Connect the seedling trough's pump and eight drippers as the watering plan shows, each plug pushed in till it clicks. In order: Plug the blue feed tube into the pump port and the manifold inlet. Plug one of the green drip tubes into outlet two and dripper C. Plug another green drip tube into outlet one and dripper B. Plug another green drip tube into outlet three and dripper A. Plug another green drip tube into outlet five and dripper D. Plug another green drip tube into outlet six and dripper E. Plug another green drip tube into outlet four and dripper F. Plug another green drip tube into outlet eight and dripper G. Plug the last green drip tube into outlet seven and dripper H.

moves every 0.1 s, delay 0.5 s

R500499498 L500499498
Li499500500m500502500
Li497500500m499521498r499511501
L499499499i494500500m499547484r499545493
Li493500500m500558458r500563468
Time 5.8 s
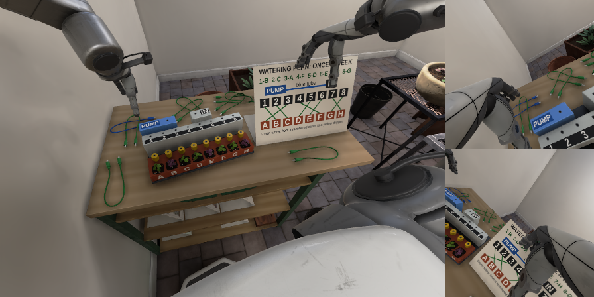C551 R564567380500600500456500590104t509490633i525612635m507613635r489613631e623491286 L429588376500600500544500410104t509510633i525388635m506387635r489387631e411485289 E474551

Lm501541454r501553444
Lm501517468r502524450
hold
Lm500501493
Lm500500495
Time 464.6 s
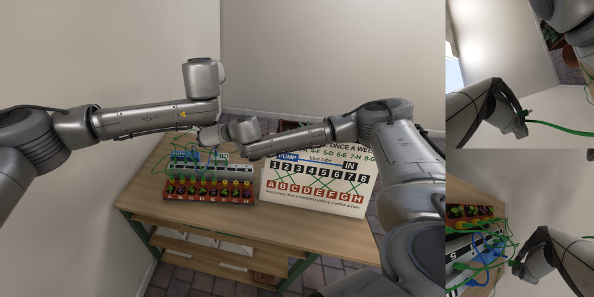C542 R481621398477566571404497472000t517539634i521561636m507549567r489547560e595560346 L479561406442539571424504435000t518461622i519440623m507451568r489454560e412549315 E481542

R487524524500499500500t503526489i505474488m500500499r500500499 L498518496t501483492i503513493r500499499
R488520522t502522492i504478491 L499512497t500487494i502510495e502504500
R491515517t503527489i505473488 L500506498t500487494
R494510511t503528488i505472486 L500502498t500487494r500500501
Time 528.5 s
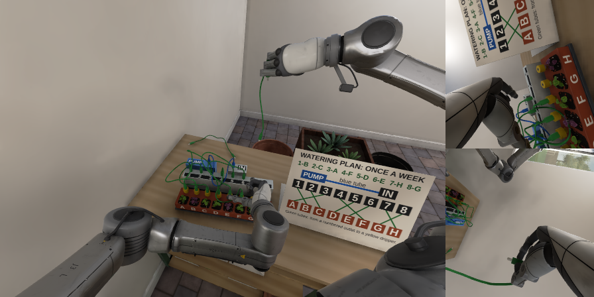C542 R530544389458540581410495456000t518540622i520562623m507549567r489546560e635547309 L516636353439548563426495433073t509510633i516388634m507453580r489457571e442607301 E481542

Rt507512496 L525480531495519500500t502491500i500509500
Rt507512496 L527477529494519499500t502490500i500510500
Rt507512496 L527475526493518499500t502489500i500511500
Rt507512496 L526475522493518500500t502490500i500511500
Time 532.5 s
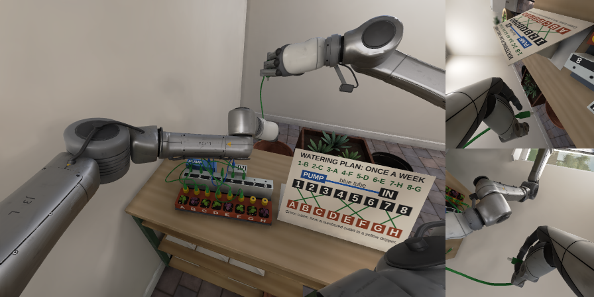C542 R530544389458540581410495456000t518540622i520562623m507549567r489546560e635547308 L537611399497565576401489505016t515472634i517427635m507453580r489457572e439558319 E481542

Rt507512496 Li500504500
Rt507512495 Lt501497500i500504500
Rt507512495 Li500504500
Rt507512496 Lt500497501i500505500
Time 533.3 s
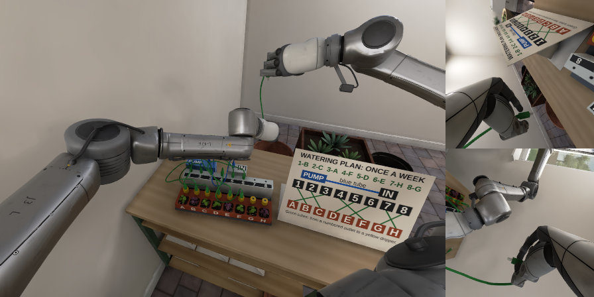C542 R530544389458540581410495456000t518540621i520562623m507549567r489546560e635547308 L537611399497565576401489505009t516468634i517432635m507453580r489457572e439558319 E481542

Rt507512496 Lt500494498i501507498
Rt507512496 Lt502478491i504523489m500500497r500500497
Rt507512496 Lt504463481i507536478
Rt507512495 Lt506458477i509539475m500500496r500500497
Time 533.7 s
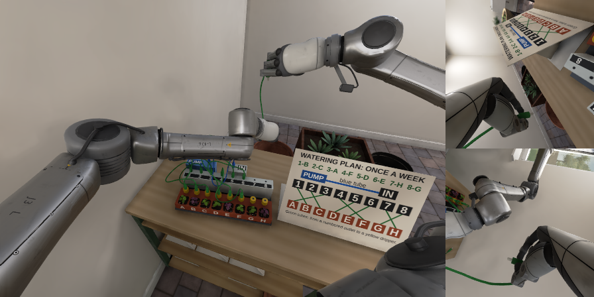C542 R530544389458540581410495456000t518540622i520562623m507549567r489546560e635547308 L537611399497565576401489505003t516465635i517437636m507453580r489457572e439558319 E481542

Rt507512495 Lt505459478m500500497r500500497
Rt507512496 Lt505460478m500500497r500500497
Rt507512496 Lt505460479m500500497r500500497
Rt507512496 Lt504465482i507536479m500500497r500499497
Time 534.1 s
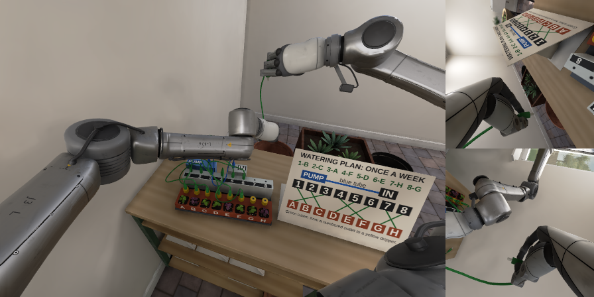C542 R530544389458540581410495456000t518540622i520562623m507549567r489546560e635547308 L537611399497565576401489505000t516462634i517440635m507453579r489457570e439558319 E481542

Rt507512495 Lt503472487i506529485m500500497r500499497
Rt507512495 Lt501483494i503518493r500500499
Rt507512496 Lt500495499i500504499m500500501r500501501
Rt507512496 Lt500499500i500499500m500500502r500501502
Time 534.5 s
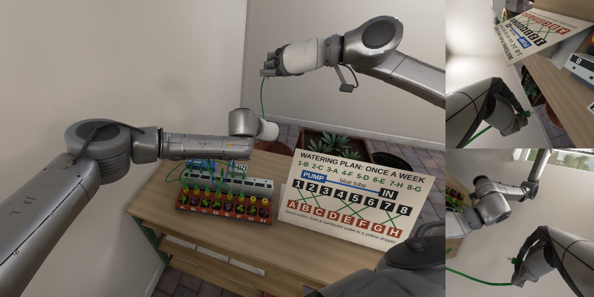C542 R530544389458540581410495456000t518540621i520562623m507549567r489546560e635547308 L537611399497565576401489505000t517460633i517440635m507453575r489457566e439558319 E481542

Rt507512496 Lt500500499
Rt507512495 Li500500499
Rt507512495 Lt500500499i500500499
Rt507512496 Lt500502500i500497500
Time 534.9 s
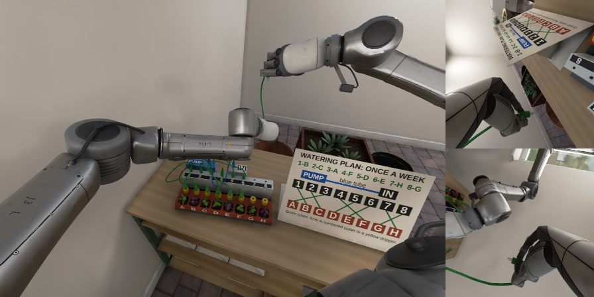C542 R530544389458540581410495456000t518540621i520562623m507549567r489546560e635547308 L537611399497565576401489505000t517462634i517440635m507453572r489456563e439558319 E481542

Rt507512496 Lt499505500i499493500m500500502r500500502
Rt507512496 Lt499505500i499492500m500501504r500500504
Rt507512495 Lt499503501i499496501m500501504r500500505
Rt507512495 Lm500500502
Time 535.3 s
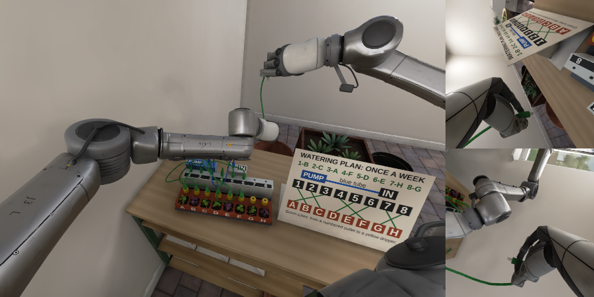C542 R530544389458540581410495456000t518540621i520562623m507549567r489546560e635547308 L537611399497565576401489505002t516464633i517438635m507453574r489457565e439558319 E481542

Rt507512496 Lm500500502r500500502
Rt507512496
Rt507512496 Lm500500502
Rt507512495
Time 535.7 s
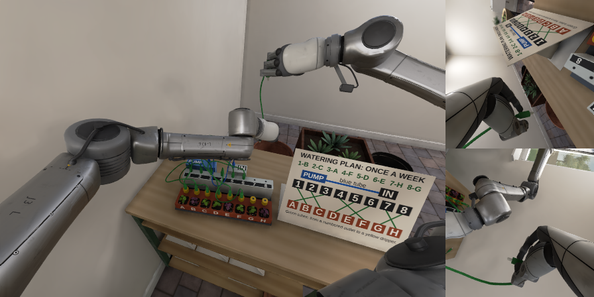C542 R530544389458540581410495456000t518540622i520562623m507549567r489546560e635547308 L537611399497565576401489505010t516468634i517431635m507453577r489457568e439558319 E481542

Rt507512495
Rt507512496
Rt507512496
Rt507512496
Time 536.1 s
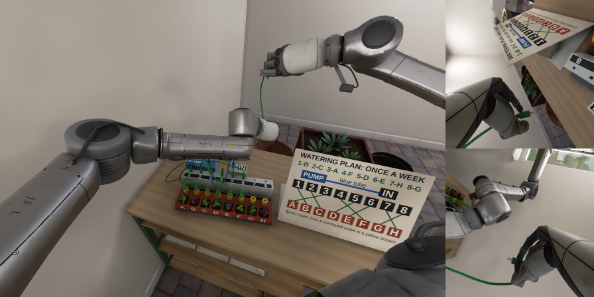C542 R530544389458540581410495456000t518540622i520562623m507549567r489546560e635547308 L537611399497565576401489505010t515469635i516431636m507454579r489457571e439558319 E481542

Rt507512495
Rt507512495
Rt507512496 L499498497t501497500i501504500
Rt507512496 L499498496t501494500i501507500
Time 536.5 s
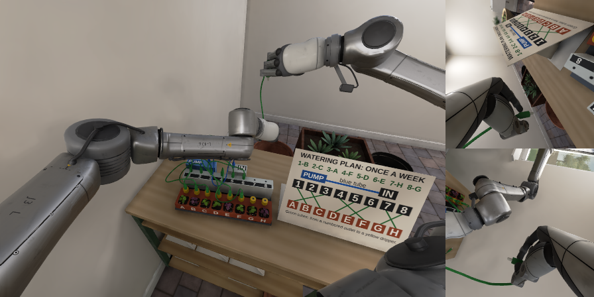C542 R530544389458540581410495456000t518540621i520562623m507549567r489546560e635547308 L537611399497565576401489505010t515469635i516431636m507453580r489457571e439558319 E481542

Rt507512496 L499498496i501507500
Rt507512495 Lt501495500i501507500
Rt507512495 Li500506500
Rt507512496 L499499498t501487496i502514495m500500499
